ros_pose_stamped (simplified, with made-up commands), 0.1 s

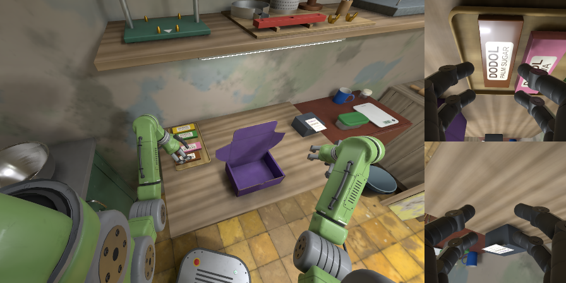R 581 -363 126, 52 -11 -85, 22 98 0, 43, tips 18 -30 147, 18 29 147, -18 29 147, -18 -30 147. L 522 237 61, 22 -40 -89, 87 49 0, 48, tips 18 32 147, 18 -32 147, -18 -32 147, -18 32 147. Base. Camera 109 16 696, 63 13 -77, 20 -98 0
right_pose: {position: {x: 0.5809, y: -0.3634, z: 0.1258}, orientation: {x: 0.104, y: 0.956, z: -0.030, w: 0.274}}
right_gripper: {position: 0.0433}
right_thumb: {thumb_x: 0.0184, thumb_y: -0.0299, thumb_z: 0.1466}
right_index: {index_x: 0.0184, index_y: 0.0294, index_z: 0.1466}
right_middle: {middle_x: -0.0184, middle_y: 0.0294, middle_z: 0.1466}
right_ring: {ring_x: -0.0184, ring_y: -0.0298, ring_z: 0.1467}
left_pose: {position: {x: 0.5223, y: 0.2372, z: 0.0610}, orientation: {x: 0.491, y: 0.839, z: -0.120, w: 0.201}}
left_gripper: {position: 0.0484}
left_thumb: {thumb_x: 0.0184, thumb_y: 0.0325, thumb_z: 0.1466}
left_index: {index_x: 0.0184, index_y: -0.0319, index_z: 0.1467}
left_middle: {middle_x: -0.0184, middle_y: -0.0318, middle_z: 0.1467}
left_ring: {ring_x: -0.0184, ring_y: 0.0321, ring_z: 0.1466}
base: {forward: 0.0000, left: 0.0000, turn_left: 0.000}

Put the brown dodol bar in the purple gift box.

right_pose: {position: {x: 0.5807, y: -0.3638, z: 0.1256}, orientation: {x: 0.104, y: 0.956, z: -0.030, w: 0.274}}
right_gripper: {position: 0.0435}
right_thumb: {thumb_x: 0.0184, thumb_y: -0.0304, thumb_z: 0.1466}
right_index: {index_x: 0.0184, index_y: 0.0297, index_z: 0.1467}
right_middle: {middle_x: -0.0184, middle_y: 0.0297, middle_z: 0.1467}
right_ring: {ring_x: -0.0184, ring_y: -0.0293, ring_z: 0.1467}
left_pose: {position: {x: 0.5286, y: 0.2218, z: 0.0463}, orientation: {x: 0.491, y: 0.839, z: -0.120, w: 0.203}}
left_gripper: {position: 0.0498}
left_thumb: {thumb_x: 0.0184, thumb_y: 0.0327, thumb_z: 0.1468}
left_index: {index_x: 0.0184, index_y: -0.0333, index_z: 0.1469}
left_middle: {middle_x: -0.0184, middle_y: -0.0333, middle_z: 0.1469}
left_ring: {ring_x: -0.0184, ring_y: 0.0328, ring_z: 0.1468}
base: {forward: 0.0000, left: 0.0001, turn_left: 0.001}
